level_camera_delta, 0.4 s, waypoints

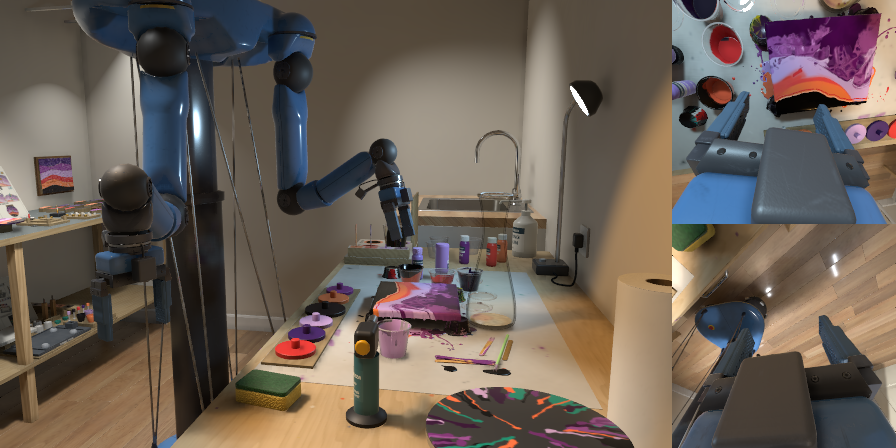R -331 294 842, 0 100 0, -60 0 -80, 94. L 177 246 1406, 23 95 -19, -45 -8 -89, 94. Base. Camera 426, 0 15 99, 100 1 0

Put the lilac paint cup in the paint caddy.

R500500500 L467522353500503495500 B500500500
